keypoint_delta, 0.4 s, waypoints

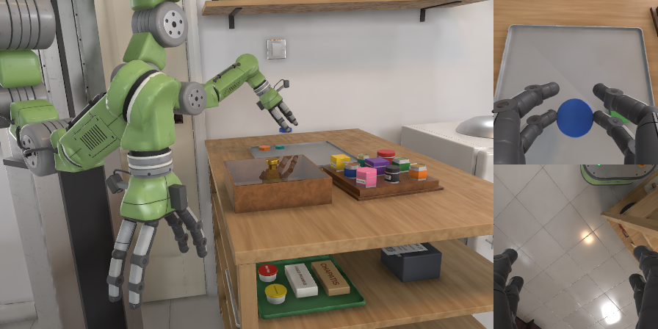R -138 299 520, 0 100 0, 49 0 87, 126, tips 18 -74 147, 18 74 147, -18 74 147, -18 -74 147. L 142 250 1419, 57 82 9, 15 0 -99, 37, tips 18 26 146, 18 -26 147, -18 -30 147, -18 29 147. Base. Camera 1226, -1 27 96, 100 4 0

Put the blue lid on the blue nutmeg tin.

R500500500501501500501500500 L569500420500500498500500498i500499500m500510498r500491498 B500500500
